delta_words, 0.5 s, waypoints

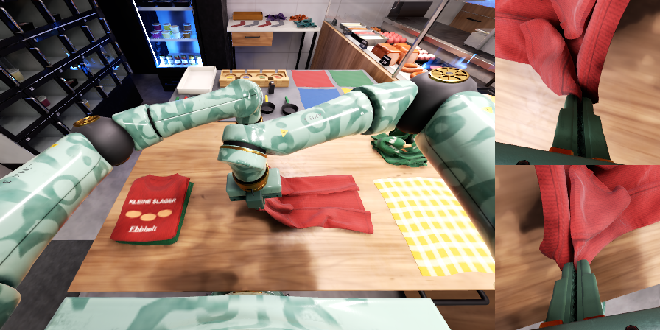R 31 399 186, 17 98 0, 98 -17 0, 3. L 31 405 348, 18 98 -1, -98 18 -2, 3. Base. Head 0 52. Camera 1351, 0 78 62, 100 0 0

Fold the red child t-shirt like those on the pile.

R left 58 down 54 tipleft 1 close 3 L left 58 down 54 near 2 tipaway 0 close 3 B500500500 E501500
